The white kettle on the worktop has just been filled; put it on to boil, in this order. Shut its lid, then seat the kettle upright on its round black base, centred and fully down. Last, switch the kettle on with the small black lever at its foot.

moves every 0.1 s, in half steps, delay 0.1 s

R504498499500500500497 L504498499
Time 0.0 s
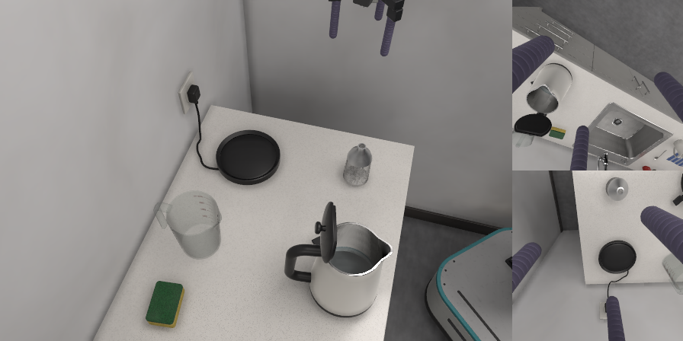C554 R549663449500600500545500411116e621637505 L604654318500600500545500411117e701603306

R496502487497496503500
R482508470492492507493
R467518450486484509500
R454526431481478513495
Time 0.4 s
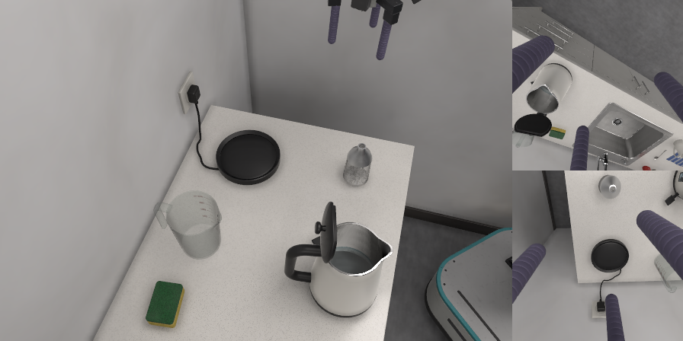C554 R546664445497600496549498413107e619639505 L604654318500600500545500411117e701603306

R446530419480476515500
R445528417478476516494
R445528415476474516500
R445528417474474517493
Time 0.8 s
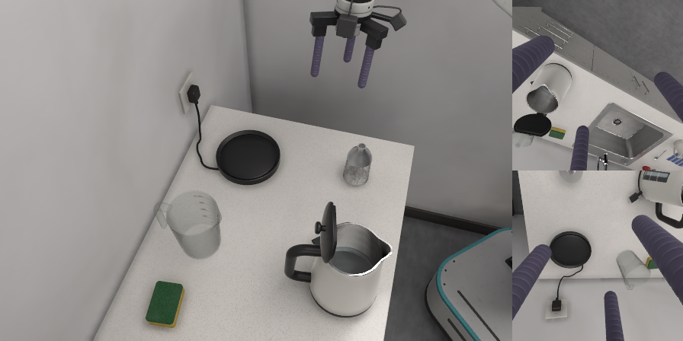C554 R533671428490597479565491425096e611645500 L603654318500600500545500411117e701603306

R447528416474474517500
R447526414474474517494
R447526414474472517500
R447528414473470520492
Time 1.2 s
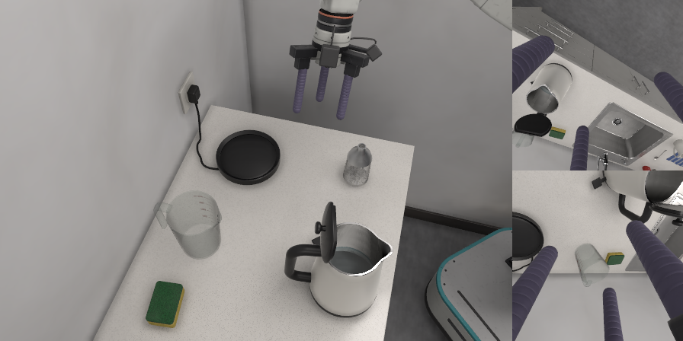C554 R521678409485590459580487442083e604651495 L604654318500600500545500411117e701603306

R448526412471470520500
R450526413469468521497
R452526413473472520500
R453528414478478516496
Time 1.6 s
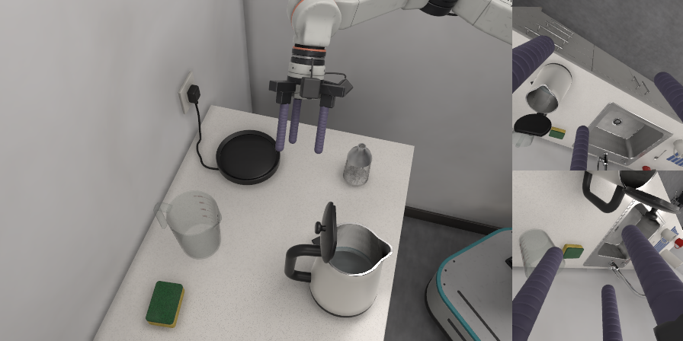C554 R510684392486579441592488462072e597658486 L604654318500600500545500411117e701603306

R459528413483482512500
R462530409483484512496
R466528408482482514500
R469530411482480514500
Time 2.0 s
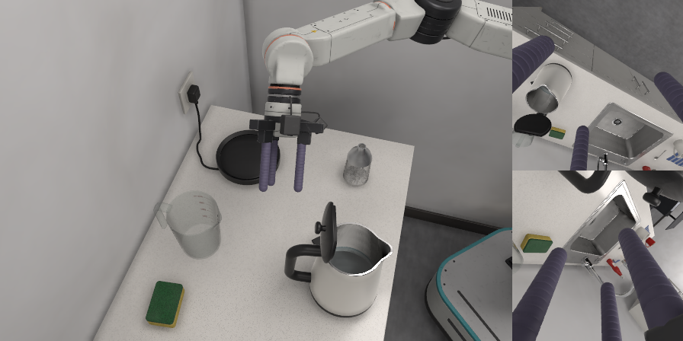C554 R499692371490567427598493480064e589665471 L604654318500600500545500411117e701603306

R477526423483482512500
R484518440486488509500
R493508465492492507500
R502500487497498505497
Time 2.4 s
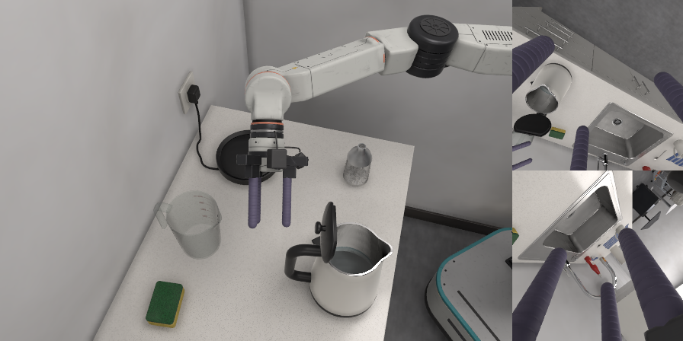C554 R493697356495558419600499493064e586672452 L603654318500600500545500411117e701603306

hold
R505496503500500500500
hold
R505500496
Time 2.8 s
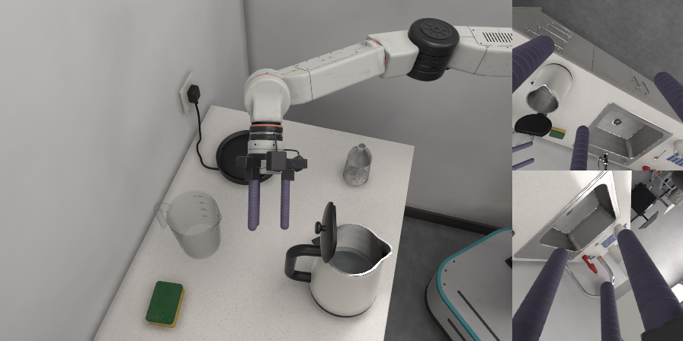C554 R493697356494557418600500493061e585672449 L604654318500600500545500411117e702603306

hold
hold
hold
hold
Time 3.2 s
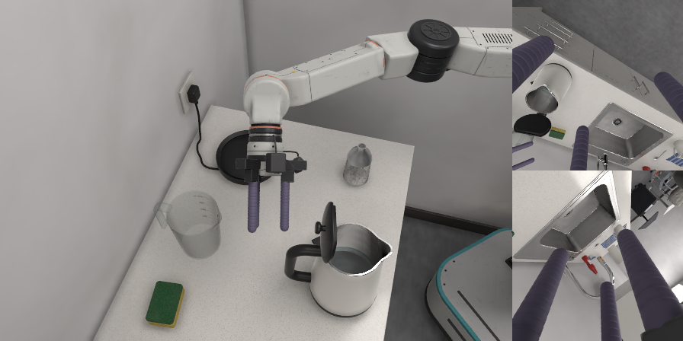C554 R493697355495558418600500493061e585672449 L604654318500600500545500411117e701603306

hold
R508496499
R511496501
hold
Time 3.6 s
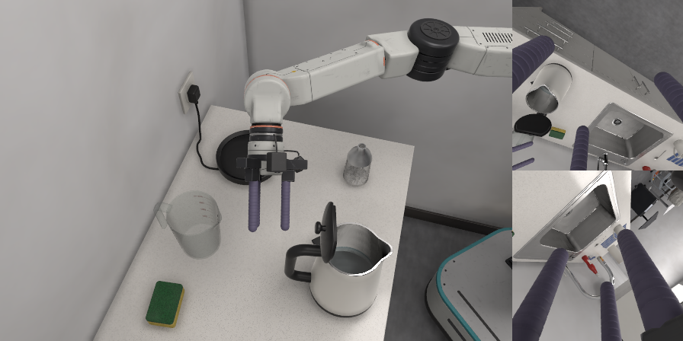C554 R493697355494558418600500493061e585672449 L604654318500600500545500411117e701603306

R508496499
hold
hold
R525502494
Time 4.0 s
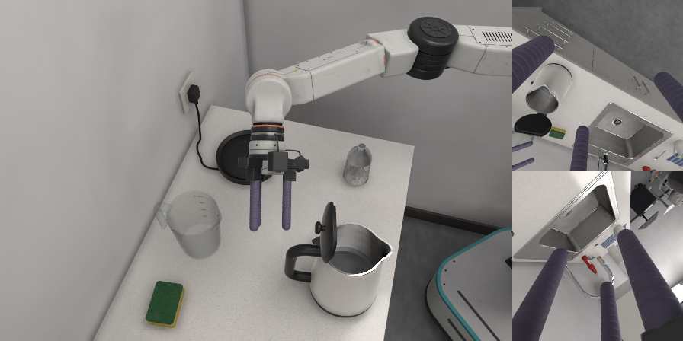C554 R494697355494558418600500493061e586672451 L604654318500600500545500411117e701603306

R547506489
R561506488
R567504486498500501500
R570502488
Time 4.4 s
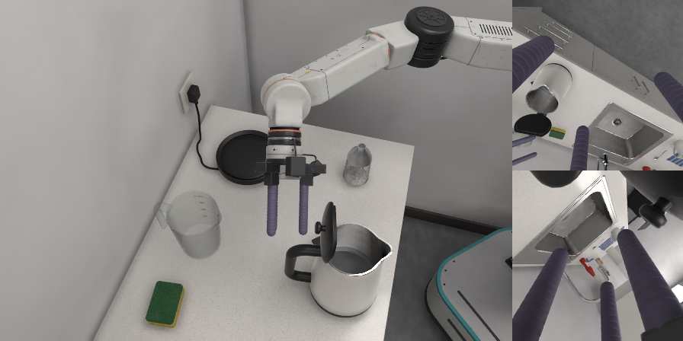C554 R503698353494557418600500493061e586673461 L604654318500600500545500411117e701603306

R566500491
R559502493
R547506497
R515506512
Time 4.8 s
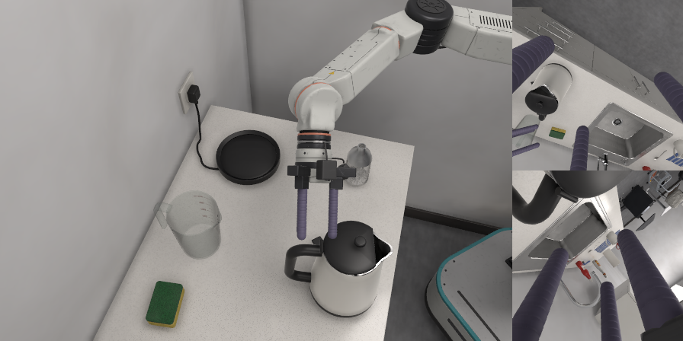C554 R516700351494557418600500493061e589674473 L604654318500600500545500411117e701603306

R478506528
R455516542
R446530547
R455550542
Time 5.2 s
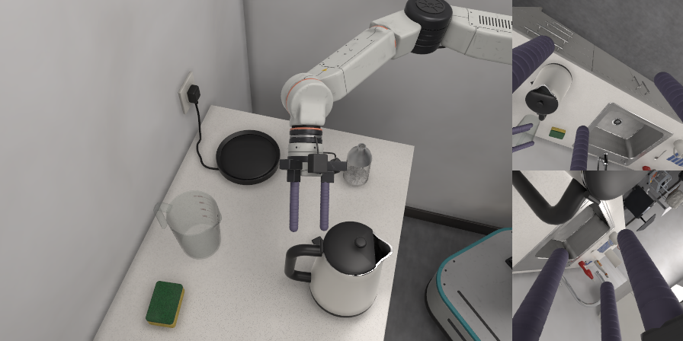C554 R512702357494557418600500493061e589675475 L604654318500600500545500411117e701603306

R475570532
R492582520
R499582511
R504568505
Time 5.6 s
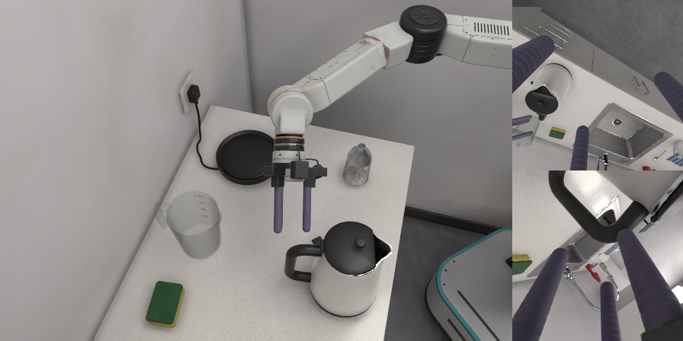C554 R504719365495557418600500493061e589682475 L604654318500600500545500411117e701603306

R503548503
R504524501
hold
hold
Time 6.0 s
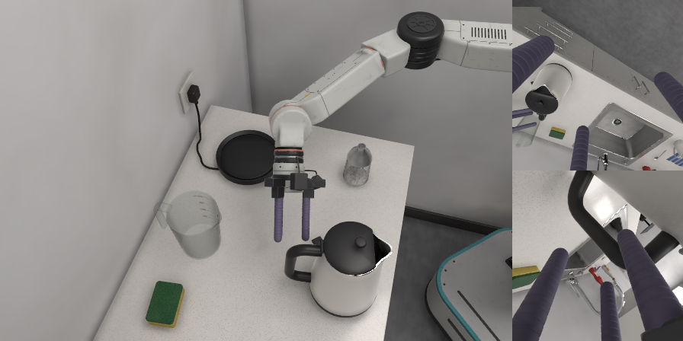C554 R505729365494557418600500493061e589687475 L604654318500600500545500411117e701603306

hold
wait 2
R501498497
hold
hold
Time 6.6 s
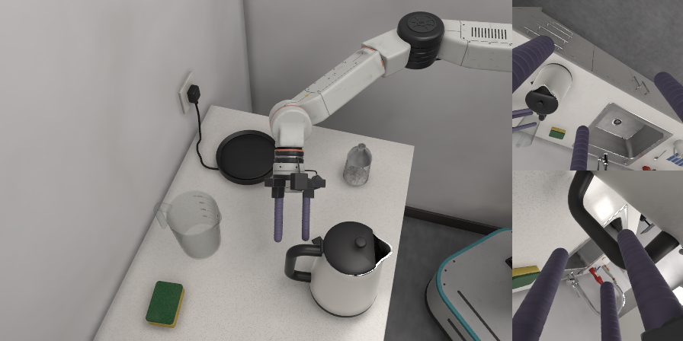C554 R504729365494557418600500493061e589687475 L604654318500600500545500411117e701603306

R504496499
hold
R503498497
R502510480
R502524461501500502497
R500532449
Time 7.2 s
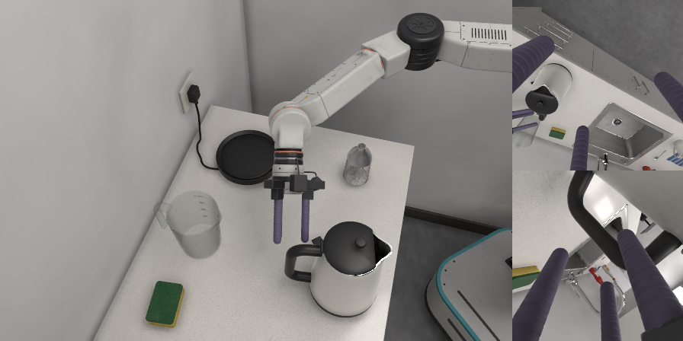C554 R504730364494557418600500493061e588688473 L604654318500600500545500411117e701603306

R500532448500500500490
R501528453
R503524463
R502512480
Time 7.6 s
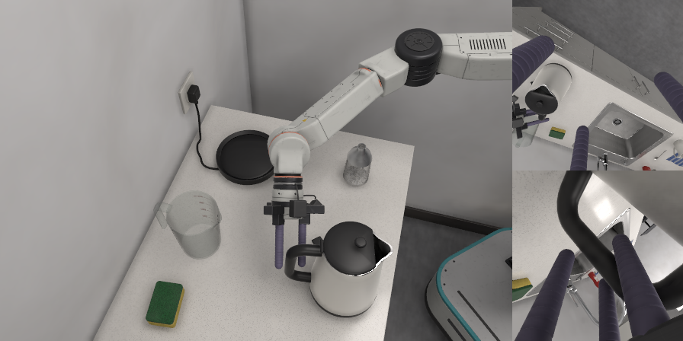C554 R503738353495557418600500494048e586691463 L603654317500600500545500411117e701603306

hold
R504496499
R504496499501500502460
R504498499503500501460
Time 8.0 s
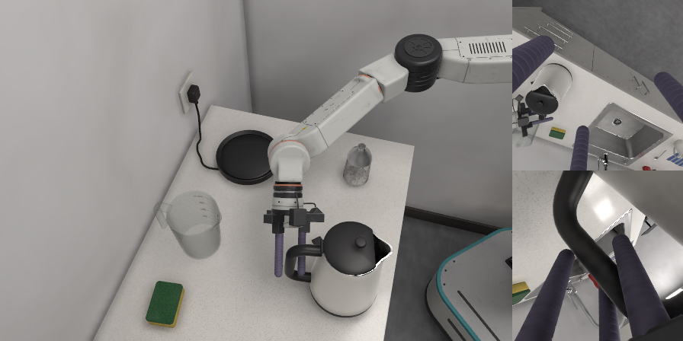C554 R503739350494557418600500493048e586692461 L604654318500600500545500411117e701603306

R504498499502500499460
R504498499499500498490
R506496498499500496490
R506490500501500496490
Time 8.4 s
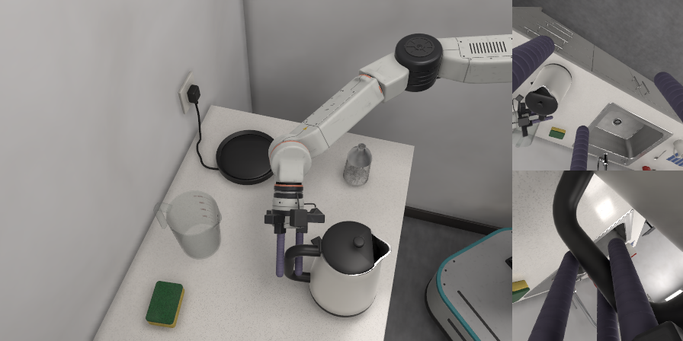C554 R503739350493557418600502494036e586692461 L604654318500600500545500411117e701603306

R504484501
R504468501
R506452500
R508436499
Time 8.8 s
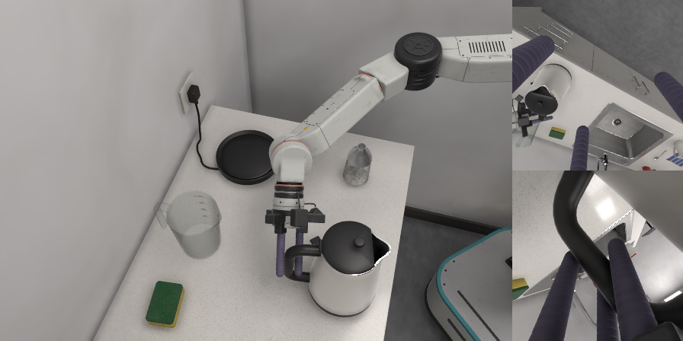C554 R503739350492558419600505494036e586691462 L603654318500600500545500411117e701603306

R512432504498500482500
R509450503
R509476501498502488500
hold
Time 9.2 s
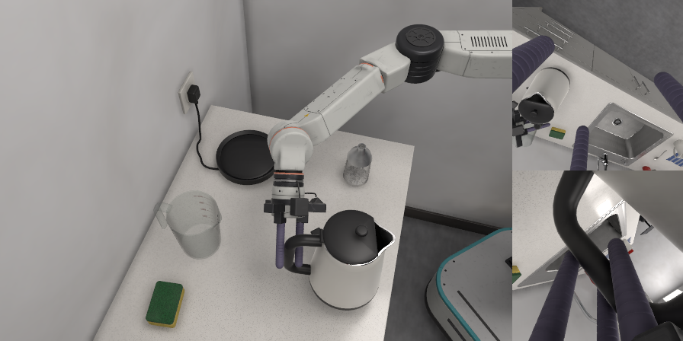C554 R503728350493558419600503494036e586686463 L604654318500600500545500411117e702603306

hold
R508490504499498485500
R509488501499500484500
R507488508499504484500
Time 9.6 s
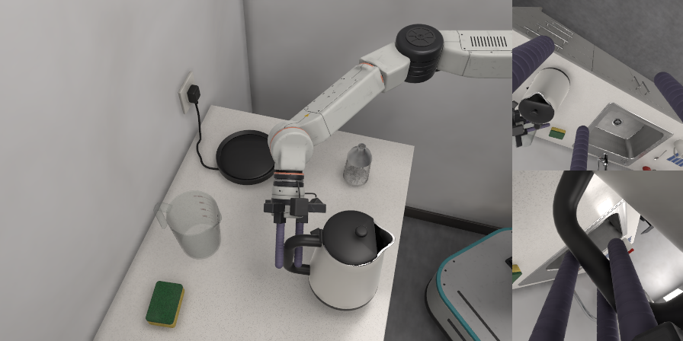C554 R503728350493558419600504494036e586686463 L603654318500600500545500411117e702603306

R501490527499508485500
R493490555500512487500
R484488579500518487500
R477488596500524487500
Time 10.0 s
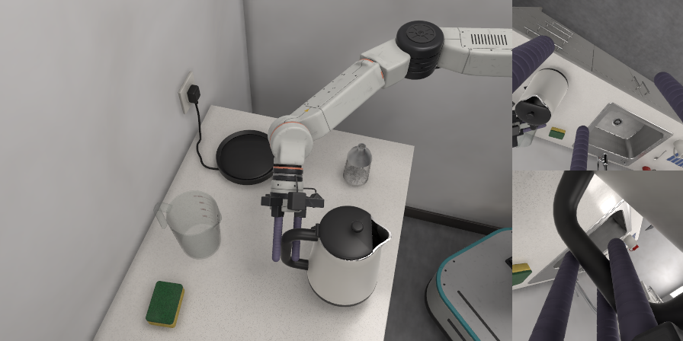C554 R501728354490557419599501489036e587686468 L603654317500600500545500411117e702603306

R475488603498526488500
R476488605498526488500
R474488606498526486500
R474488606498526486500
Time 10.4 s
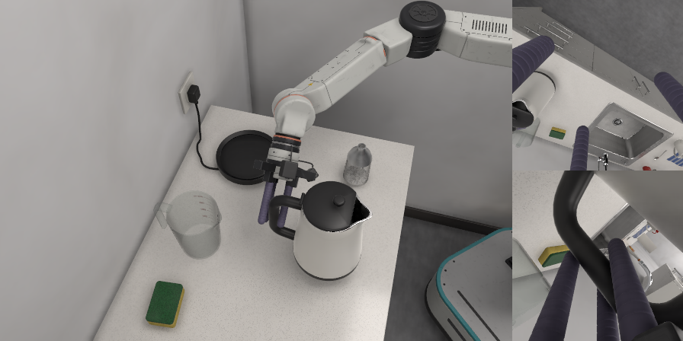C554 R494728375475558422596502471036e592684484 L603654318500600500545500411117e702603306

R474486606496526487500
R475488609496528489500
R475486609496528489500e526502546
R474486607494528489500
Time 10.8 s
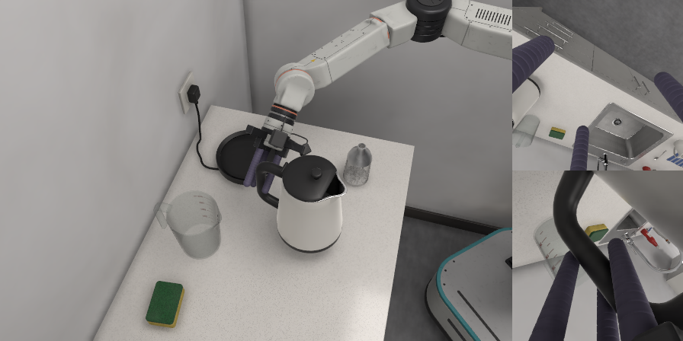C554 R487727399460558429588501452036e598683496 L603654318500600500545500411117e702603306

R476488605494528487500
R474486606494528489500
R476486607495528491500
R476486607493528492500
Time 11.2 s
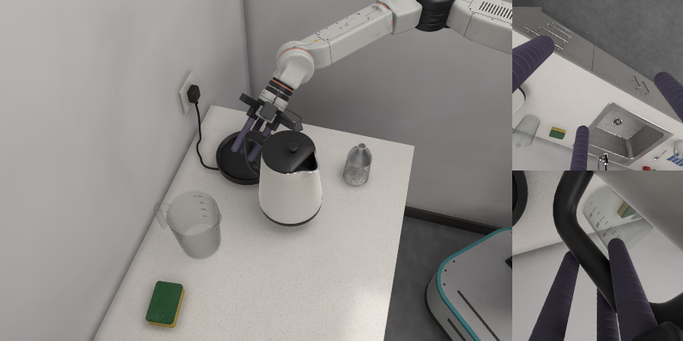C554 R478727426445559441573501432036e604682505 L603654318500600500545500411117e702603306

R476486607492528490500
R478486606493528492500
R479484602491528492500
R483486588491528492500
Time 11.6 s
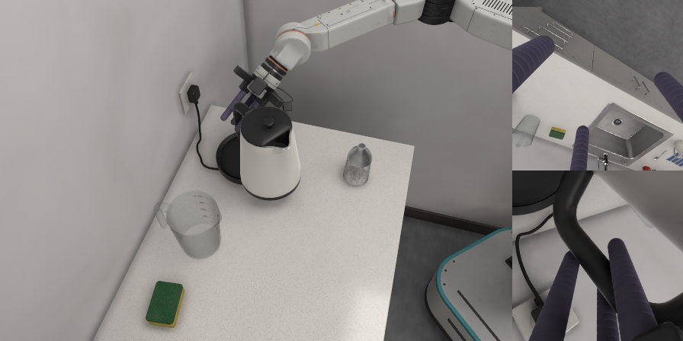C554 R471726450434560455557502418036e608681509 L603654318500600500545500411117e702603306

R489486563492524494500
R494492546490516495500
R492496547
R489502550
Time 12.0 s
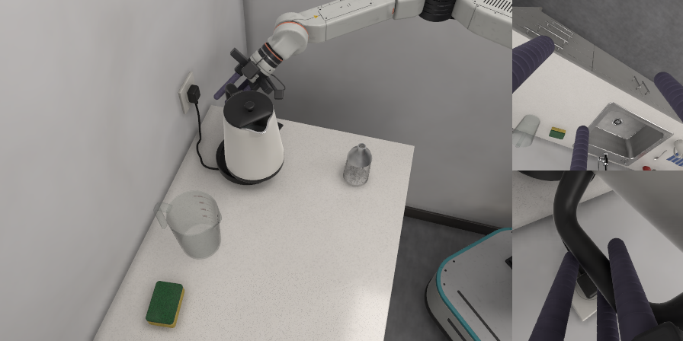C554 R466726465427560467543503410036e609680511 L603654318500600500545500411117e702603306

R488508542488500496500
R494506527
R503498509
hold
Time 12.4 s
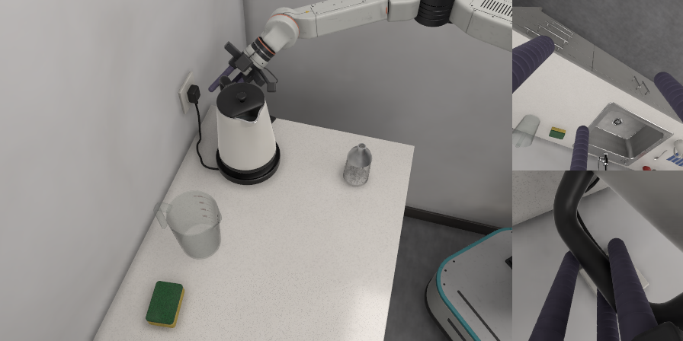C554 R461730476427560467542502409036e607683508 L603654318500600500545500411117e702603306

hold
hold
R510486499487500498500
R510490499
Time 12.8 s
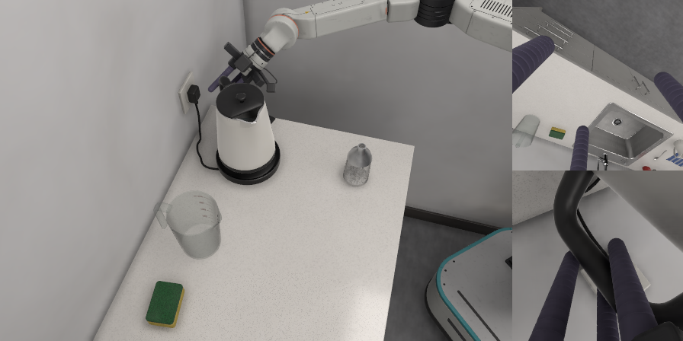C554 R461730477427560468542502409036e606683508 L603654318500600500545500411117e702603306

R512498498487500498500
R515504495487500498500
R514506498487500498500
R514502498
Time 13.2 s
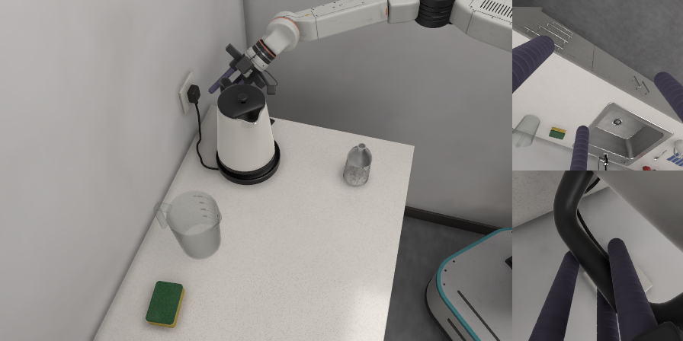C554 R461732477425557466542501409036e607684509 L603654318500600500545500411117e702603306

R512502498
R509508495498500501524
R507502496
hold
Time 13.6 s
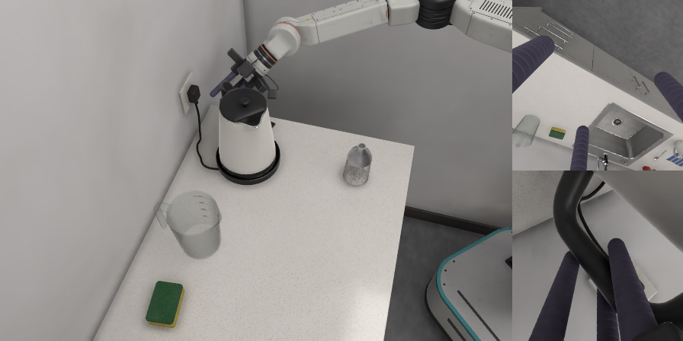C554 R461735477425556466542502409036e608685509 L603654318500600500545500411117e702603306

R505506503498500494500
R498504501504500494500
hold
hold
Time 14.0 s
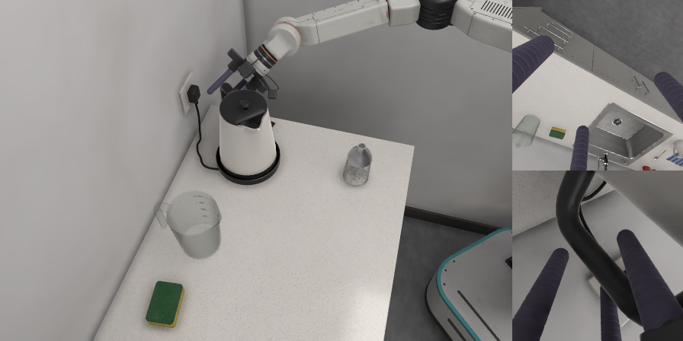C554 R462735477425557466542502409060e607685508 L604654318500600500545500411117e701603306

hold
hold
hold
hold
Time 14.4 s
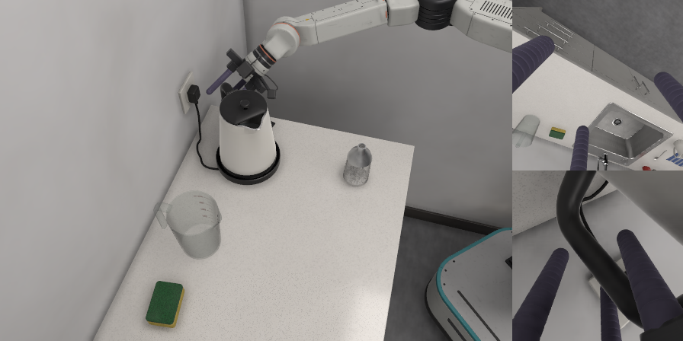C554 R461736477425558467542503409060e606685508 L604654318500600500545500411117e701603306

R521484508505498490500
R544470519508500480497
R566462527511500475500
R579470522515498470500
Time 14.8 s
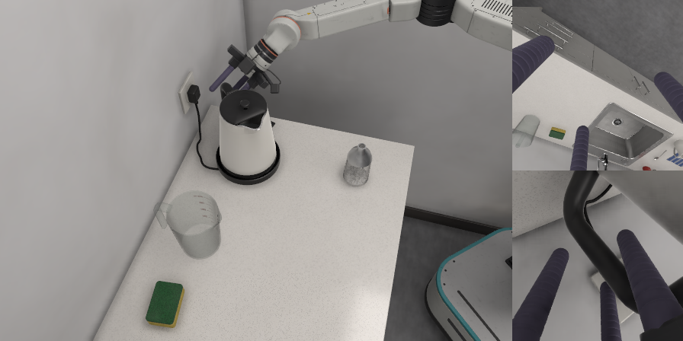C554 R465733479430564469542502409060e608682510 L603654318500600500545500411117e701603306

R582496498517492467477
R577526472515486470460
R576544462515484470470
R575546460515484470483
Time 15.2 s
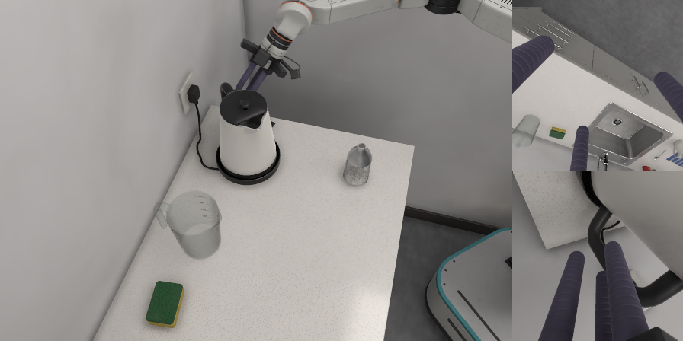C554 R480731480445579473547503412027e613678515 L604654318500600500545500411117e701603306

R561538467513486475500e487502487
R543534477509490482500e485506486
R525540481505494490500
R512546485501498496500
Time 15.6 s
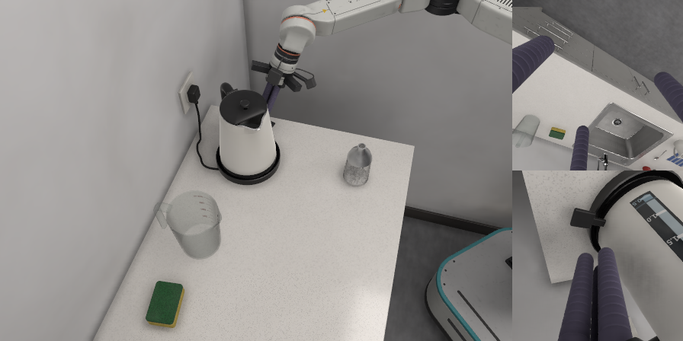C554 R494742472465591477556501417008e612679514 L604654318500600500545500411117e701603306

R503544491
R500534494
R501524496
R504518499
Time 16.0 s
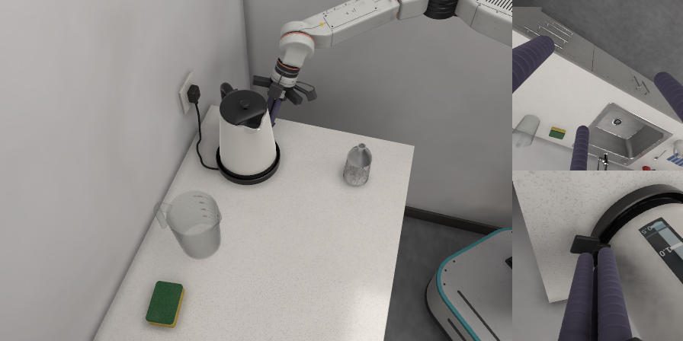C554 R495752470467592477557500418008e610680512 L603654318500600500545500411117e701603306

R504516499
R504516499
R504516499
hold
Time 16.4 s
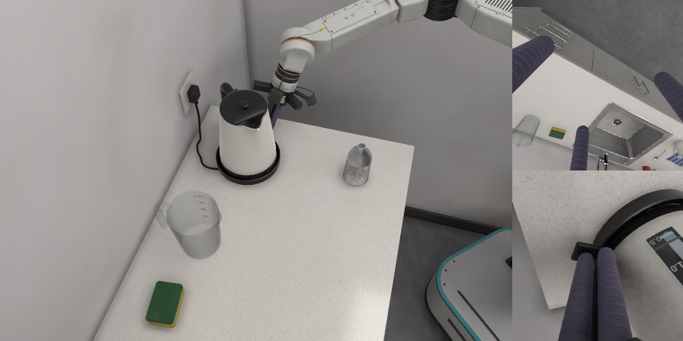C554 R495756470467592477557500418008e610681512 L604654318500600500545500411117e701603306

hold
hold
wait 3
R505474503
R507446508500500500507
